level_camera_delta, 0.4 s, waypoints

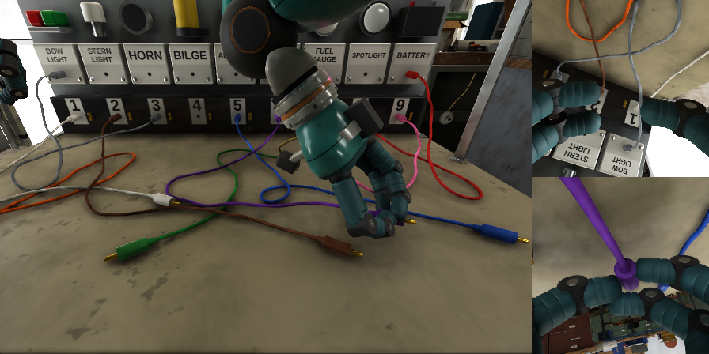R 140 170 210, 62 75 -23, 50 -17 85, 0, tips 0 -8 128, 12 17 131, -12 -2 127. L -336 61 312, 0 74 67, -93 24 -26, 26, tips 0 22 130, 12 -21 130, -12 -21 130. Base. Head 0 29. Camera 192, 0 48 88, 100 0 0

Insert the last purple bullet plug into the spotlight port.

R500469499500500500500t500506497i500488494m500500499 L500500500t500500500i500499500m500500500 B500500500
